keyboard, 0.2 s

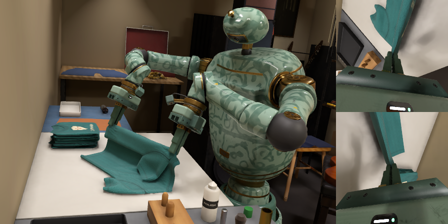R -164 331 1120, -33 89 -31, -64 -45 -62, 4. L 49 329 897, -34 89 -32, 64 46 62, 4. Base. Camera 443, 2 24 97, 100 -9 0

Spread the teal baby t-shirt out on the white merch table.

R> d11 f13 w10 i1 l1 x4 L> d11 f12 w10 i1 l1 x3
